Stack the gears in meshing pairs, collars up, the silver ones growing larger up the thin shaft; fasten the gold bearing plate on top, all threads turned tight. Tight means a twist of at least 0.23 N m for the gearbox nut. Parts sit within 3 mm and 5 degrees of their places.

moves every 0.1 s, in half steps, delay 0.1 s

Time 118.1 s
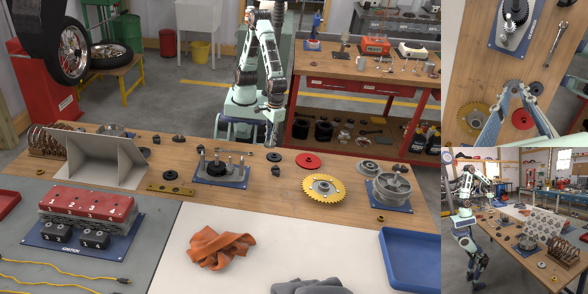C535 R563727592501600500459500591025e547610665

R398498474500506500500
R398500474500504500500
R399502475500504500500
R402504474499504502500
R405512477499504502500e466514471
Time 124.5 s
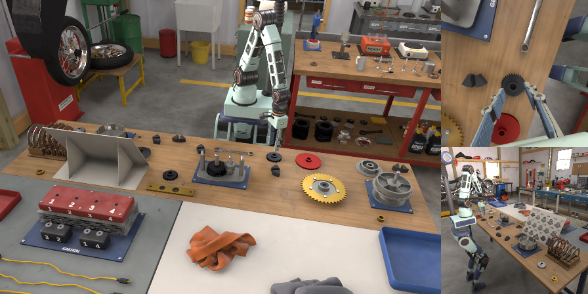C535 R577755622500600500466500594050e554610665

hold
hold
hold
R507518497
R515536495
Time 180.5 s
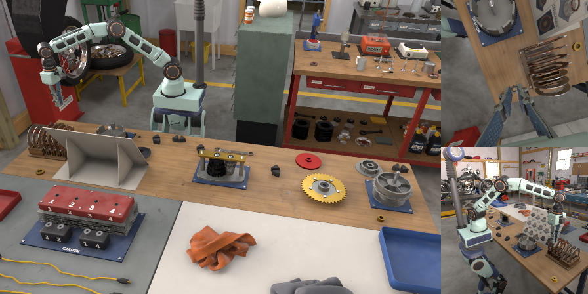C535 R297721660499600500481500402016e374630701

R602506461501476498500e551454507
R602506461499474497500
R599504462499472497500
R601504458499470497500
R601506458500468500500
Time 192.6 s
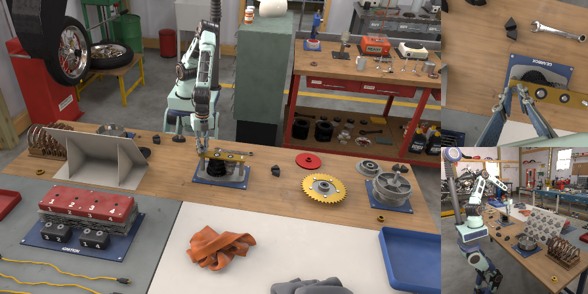C535 R486739587501600500596499530019e488624663

hold
R499500502500496500500
R499498502500462500500
R500498500500418500500
R500498500500396500500
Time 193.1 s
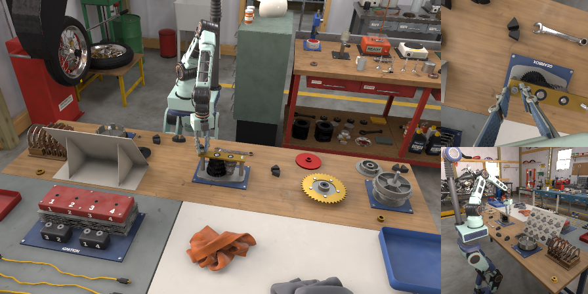C535 R486739587501600500591499541027e487624663

R500498500500392500500
R500500500500390500500
R500500500500388500500
R500500500500390500500
R500500500501390498500
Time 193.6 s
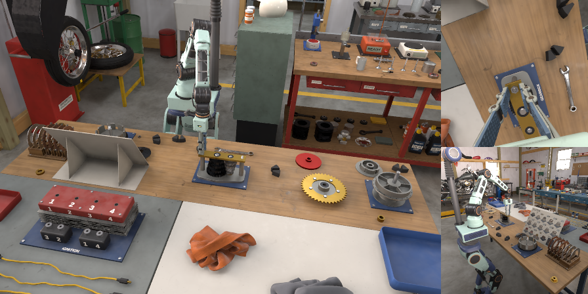C535 R486738587500600500513500599027e479622662

R500500500503390499500
R498500499500388500500
R500500500500388500500
R499500502501388498500
R500502500503390499500
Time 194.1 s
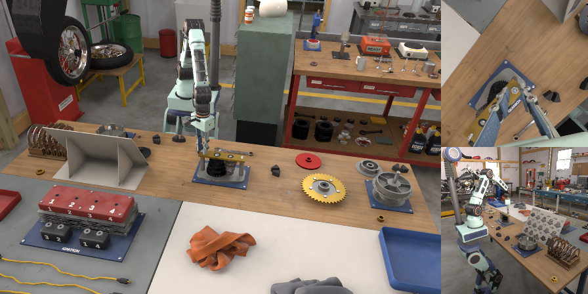C535 R486738587500600500421500561027e472621661

R500502500500390500500
R500500500500390500500
R500500500501390498500
R500502500503388499500
R500502500502390501500
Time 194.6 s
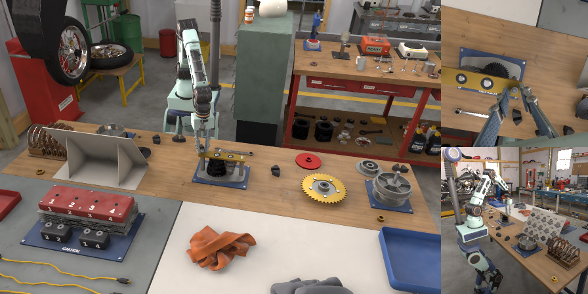C535 R486739587500600500412500452027e463622658

R500500500500390500500
R500500500501390498500
R500500500501390498500
R500500500501388498500
R499502502502388501500
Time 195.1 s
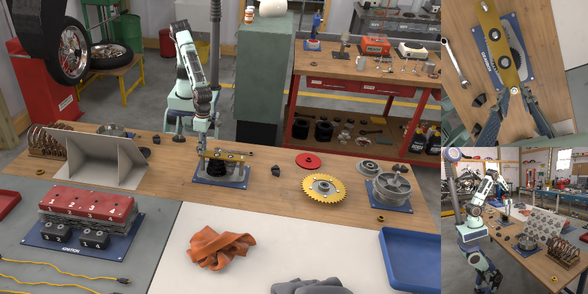C535 R486739587500600500486500401027e456623657

R500502500502390501500
R501500498501390498500
R500500500501392498500
R500500500501390498500
R500502500501388498500
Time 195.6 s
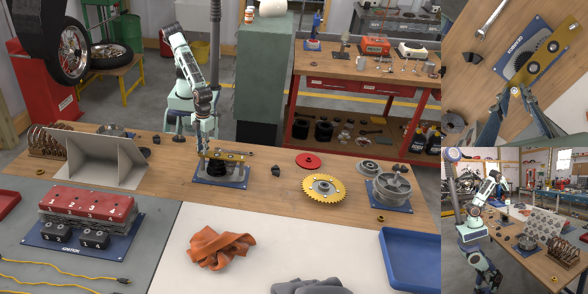C535 R486739587500600500579500439027e448626654

R500502500500388500500
R500500500500394500500
R502500501502428501500
R500500500500472500500
R500500500500494500500
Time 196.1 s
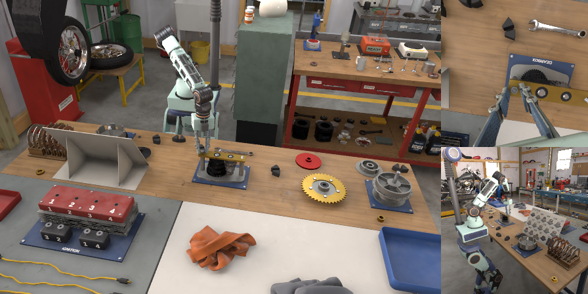C535 R486739587500600500596500529027e440629652

hold
hold
R500500500501502498473
hold
hold
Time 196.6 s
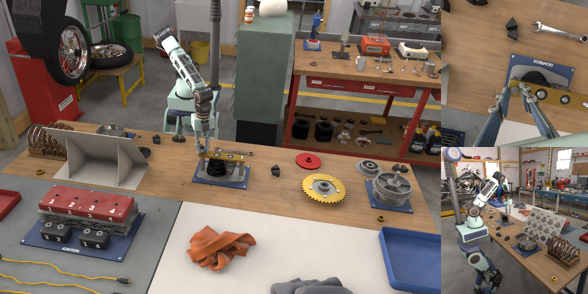C535 R486739587500600500596500530025e440630652

hold
hold
hold
R500500500500502500500
R500500500499536502500
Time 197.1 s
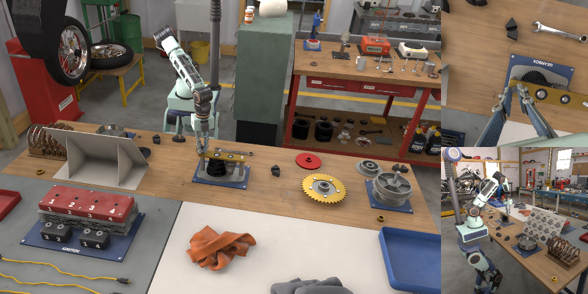C535 R486739587500600500596500530016e440630652

R500500500499578502500
R500500500499598502500
R500500500499604502500
R500500500499604502500
R500500500499604502500
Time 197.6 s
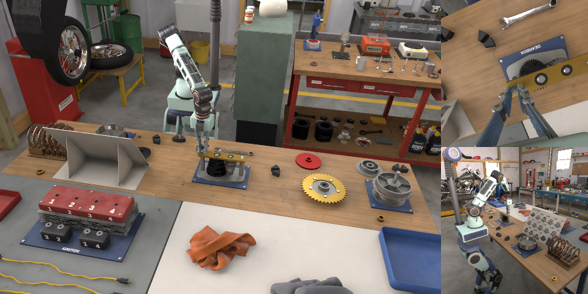C535 R486739587501600500589500454016e447626654

R500500500499604502500
R500500500499606502500
R500500500499604502500
R500500500499604502500
R501500498499604502500
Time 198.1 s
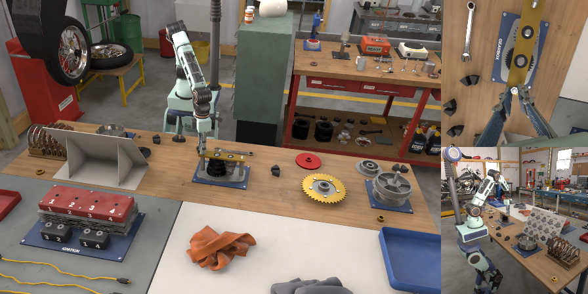C535 R486739587501600500511500401016e455623657

R501500498499604502500
R501500498499606502500
R501498498499606502500
R501498498499604502500
R501498498499604502500
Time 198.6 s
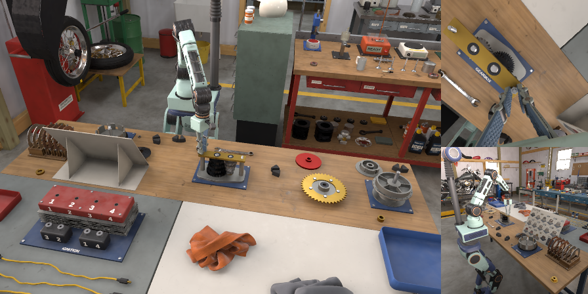C535 R486739587500600500423500436016e463622658

R501498498499604502500
R501498498499604502500
R501498498499604502500
R501498498499604502500
R501498498499604502500
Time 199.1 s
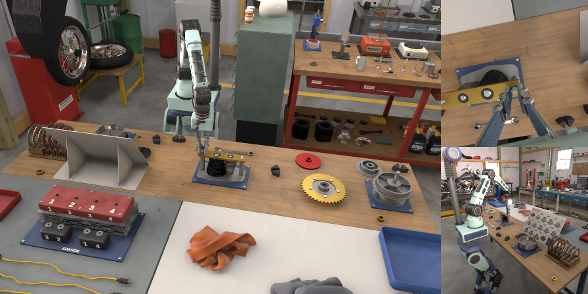C535 R486739587500600501404500529016e470622660

R501498498499606502500
R501498498499604502500
R501498498499602502500
R501498498499604502500
R501498498499604502500
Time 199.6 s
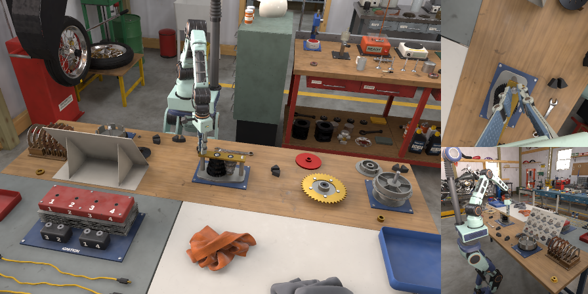C535 R486739587501600501471499596016e477622661

R501498498499604502500
R500498500499604502500
R501498498499604502500
R501498498499606502500
R501498498499604502500
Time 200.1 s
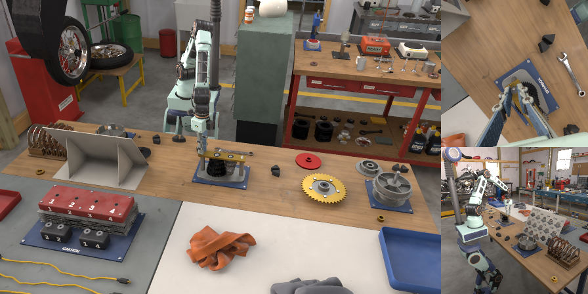C535 R486739587501600500565499576016e484624662

R501498498499600502500
R501498498499568502500
R501496498499528502500
hold
hold
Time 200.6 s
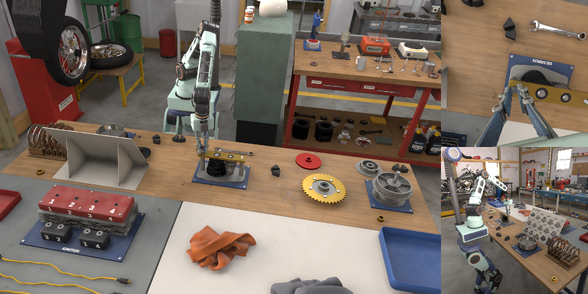C535 R486739587500600500597500526016e489625663

R501498498500498500511
hold
hold
R499500502
R499500502500496500500
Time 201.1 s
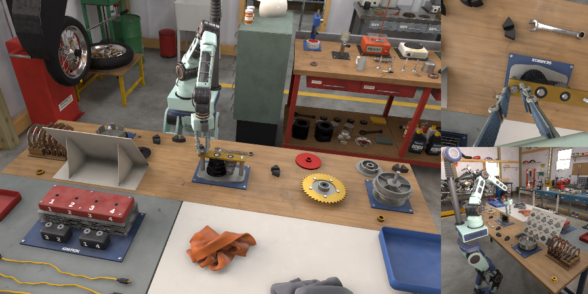C535 R486739587500600500597500526027e489625663

R499500502500462500500
R499502502500418500500
R500502500500396500500
R500500500500390500500
R500498500500390500500
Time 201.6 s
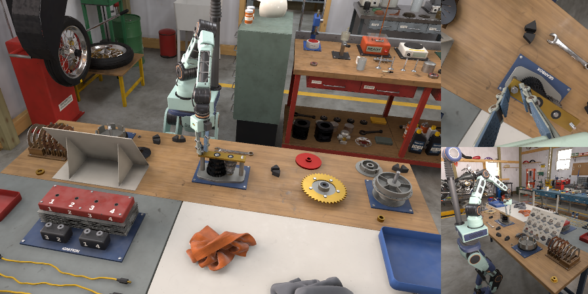C535 R486739587500600500564500577027e483623662

R499500502501390498500
R500502500503390499500
R500500500500390500500
R500500500500388500500
R500498500501390498500
